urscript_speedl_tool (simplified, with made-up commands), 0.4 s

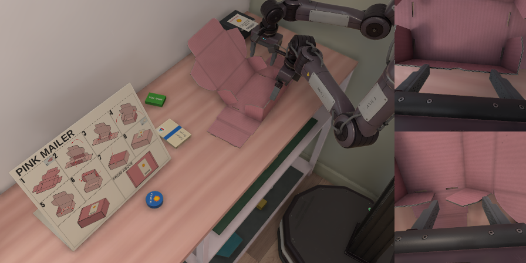R 257 992 1202, -3 100 1, -83 -3 56, 78. L 306 993 1035, -16 98 10, 56 0 83, 109. Base. Camera 1076, 0 77 64, 100 0 0

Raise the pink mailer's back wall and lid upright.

right: speedl(in_tool([0.000, -0.096, -0.013, 0.06, 0.00, 0.01]), a=5)
right: rq_move(75)
left: speedl(in_tool([-0.001, 0.000, -0.001, 0.00, 0.00, 0.00]), a=5)
left: rq_move(0)
set_base([0.000, 0.000, -0.002])
